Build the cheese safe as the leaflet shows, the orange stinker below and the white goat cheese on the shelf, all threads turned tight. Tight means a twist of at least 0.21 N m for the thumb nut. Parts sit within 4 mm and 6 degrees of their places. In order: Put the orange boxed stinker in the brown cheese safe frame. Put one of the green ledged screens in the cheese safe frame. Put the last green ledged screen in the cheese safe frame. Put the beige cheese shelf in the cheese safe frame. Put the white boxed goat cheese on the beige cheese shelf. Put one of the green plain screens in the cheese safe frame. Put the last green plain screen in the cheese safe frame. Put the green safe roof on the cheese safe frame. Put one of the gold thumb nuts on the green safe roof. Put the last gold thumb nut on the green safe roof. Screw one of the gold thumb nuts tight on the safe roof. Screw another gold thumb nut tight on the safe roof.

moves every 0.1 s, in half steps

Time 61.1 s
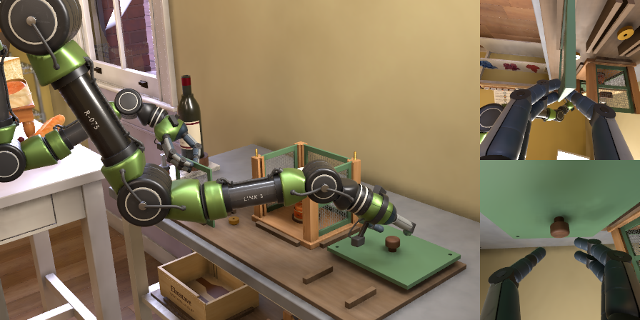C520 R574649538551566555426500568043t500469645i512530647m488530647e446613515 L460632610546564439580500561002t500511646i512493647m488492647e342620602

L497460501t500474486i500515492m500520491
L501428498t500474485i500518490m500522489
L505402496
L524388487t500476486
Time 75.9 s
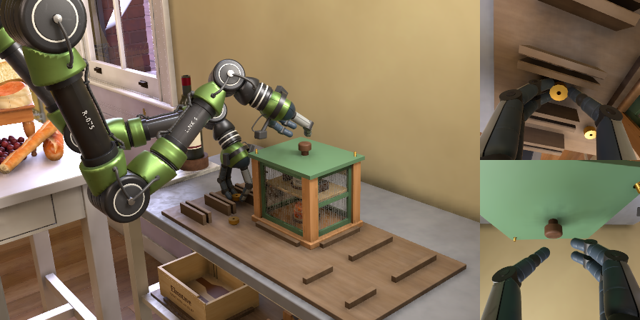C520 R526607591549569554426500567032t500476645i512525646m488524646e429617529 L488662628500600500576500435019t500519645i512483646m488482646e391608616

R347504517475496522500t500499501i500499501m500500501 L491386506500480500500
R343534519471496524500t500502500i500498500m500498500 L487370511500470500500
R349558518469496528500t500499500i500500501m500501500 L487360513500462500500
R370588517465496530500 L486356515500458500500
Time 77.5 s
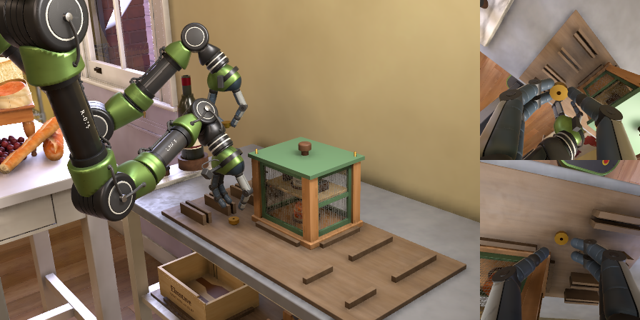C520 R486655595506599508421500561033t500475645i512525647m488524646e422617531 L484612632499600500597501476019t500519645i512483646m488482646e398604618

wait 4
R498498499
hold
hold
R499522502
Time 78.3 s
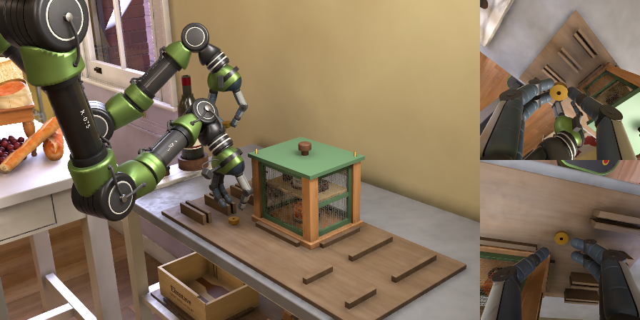C520 R486655595506599508421500561033t500475645i512525647m488524646e422617531 L484612632499600500597501476019t500519645i512483646m488482646e398604618

R499546502
R497562501
R498556499t500503500i500495499m500496500
R498538499t500511500i500488499m500489500
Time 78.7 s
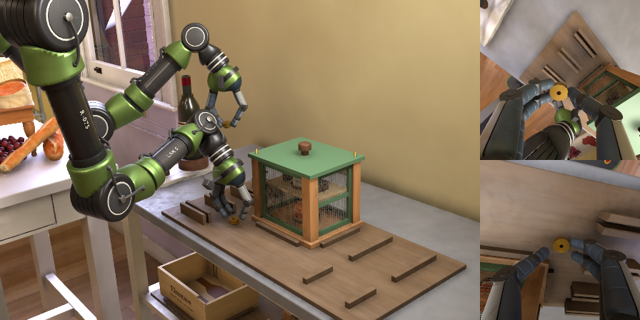C520 R486663595506599508421500561032t500475645i512524647m488524646e421618530 L484612632499600500597501476019t500519645i512483646m488482646e398604618

R498520499t500501500i500498499m500499500
R498508499t500503499i500497499m500498499
Rt500504498i500497498m500498498
Rt500508497i500493498m500493498
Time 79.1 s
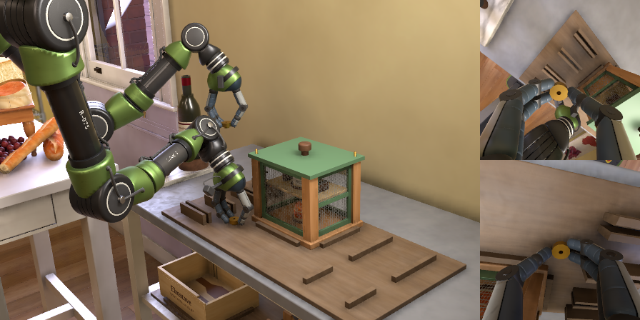C520 R486666595506599508421500561022t500480644i512519646m488519646e421618530 L484612632499600500597501476019t500519645i512483646m488482646e398604618

Rt500507498m500494499
hold
Ri500494499
R498496499
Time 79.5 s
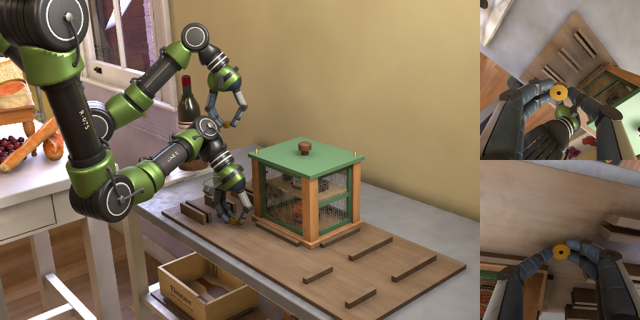C520 R486666595506599508421500561020t500481644i512518646m488518646e421618530 L484612632499600500597501476019t500519645i512483646m488482646e398604618

R498494499
R498478499
R498454499
R493424496500496500500
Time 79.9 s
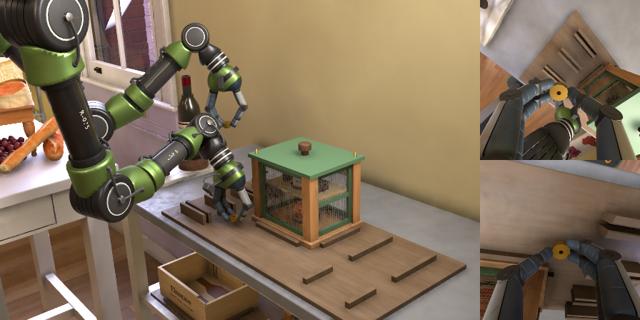C520 R486663595506599508421500561020t500481644i512518646m488518646e421618530 L484612632499600500597501476019t500519645i512483646m488482646e398604618

R484394488500488500500
R474372482500478500500
R465356474500472500500
R465348469500466500500
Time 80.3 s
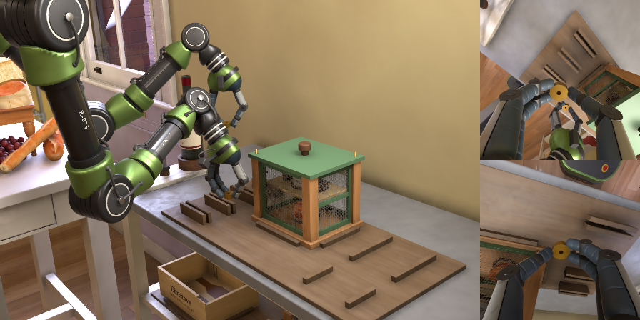C520 R483644593506599509415500553020t500481644i512518646m488518646e420618529 L484612632499600500597501476019t500519645i512483646m488482646e398604618

R469344467500464500500
R492344467499460502500
R523350467499456502500
R564372471497454501500
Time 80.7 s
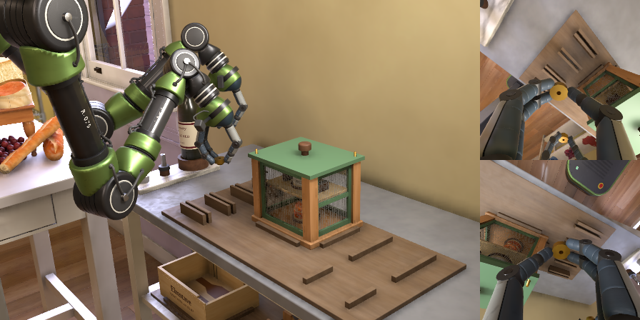C520 R481618587503599510406500533020t500481644i512518646m488518646e424617533 L484612632499600500597501476019t500519645i512483646m488482646e398604618

R606406476498454499500
R636444480498458499500 L511498478
R654476486501464498500 L531498442
R662496489501470498500 L548498405
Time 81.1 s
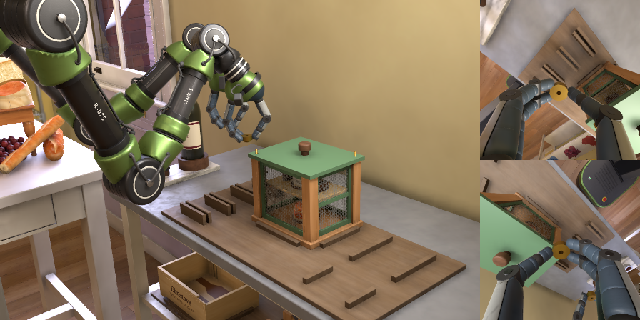C520 R501606585500600510400499509020t500481644i512518646m488518646e438612539 L486612630499600500597501476019t500519645i512483646m488482646e399603617

R662506491501474498500 L559498384
R664512492501474498500 L562498379
R662514496501474498500 L562496379
R662516496501474498500 L555502391
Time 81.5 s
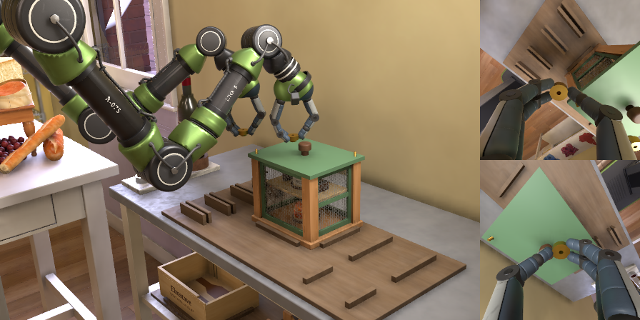C520 R528608583498600509400499493020t500481644i512518646m488518646e453605541 L497612611499600500597501476019t500519645i512483646m488482646e405599609

R661514498502476497500 L545510410
R652518497502476497500 L529516441
R637524499502480497500 L513514468
R603526500501484498500 L503508488
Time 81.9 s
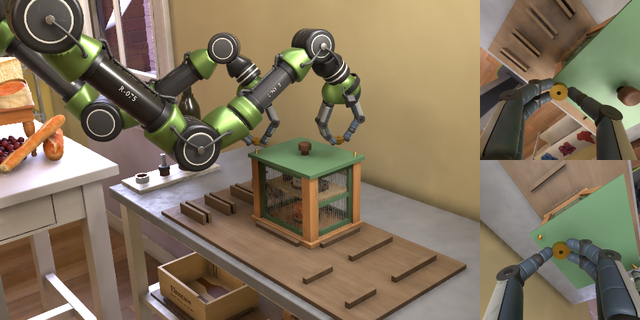C520 R554611583497600509402499479020t500481644i512518646m488518646e468594541 L503614599499600500597501476019t500519645i512483646m488482646e409597603

R558522500 L498504496499500497500
R522514502
L495498501
hold
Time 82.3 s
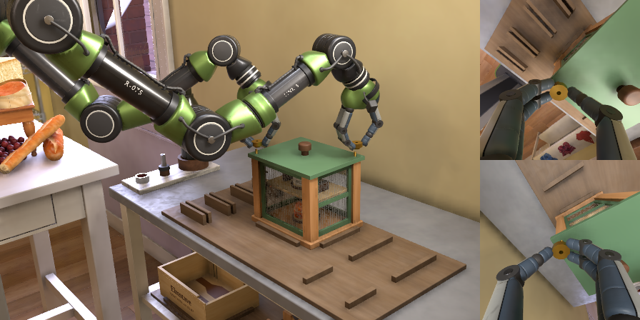C520 R562614583497599510403499475020t500481644i512518646m488518646e473590541 L504615598500600500597500476019t500519645i512483646m488482646e408597603

R496500500501500498500
hold
R497498501
hold
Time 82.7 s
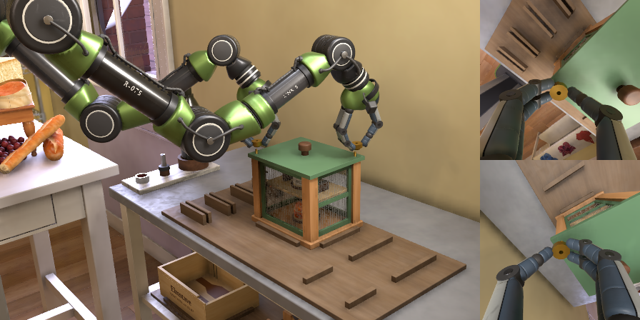C520 R562614583498599510403500475020t500481644i512518646m488518646e472591541 L504615598500600500597500476019t500519645i512483646m488482646e408597603

hold
R495496501
R493496503 L495498501
Rt500505499i500493498m500494498
hold
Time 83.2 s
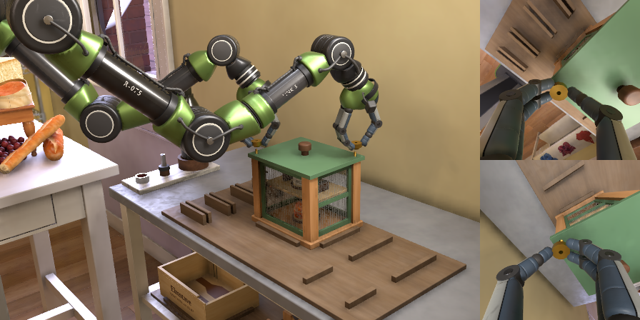C520 R562614583498599510403500475020t500481644i512517646m488517646e472591541 L503615598500600500597500476019t500519645i512483646m488482646e408597603

hold
hold
R494500499 L495500501
R491504499t500507498 L495504501
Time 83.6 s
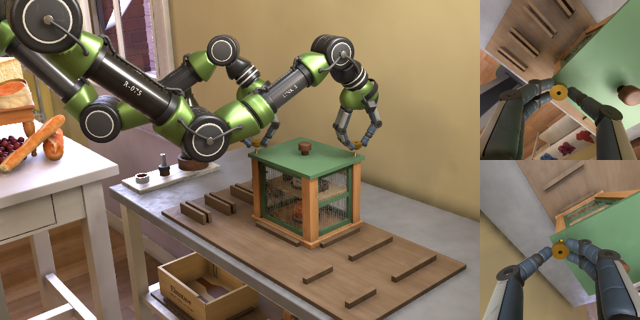C520 R562615583498599510403500475020t500480645i512517646m488517646e472591541 L503615598500600500597500476019t500519645i512483646m488482646e408597603

R491508499 L492506502
R493512500 L495508501
R496512500 L495508501
R497512501 L497510501
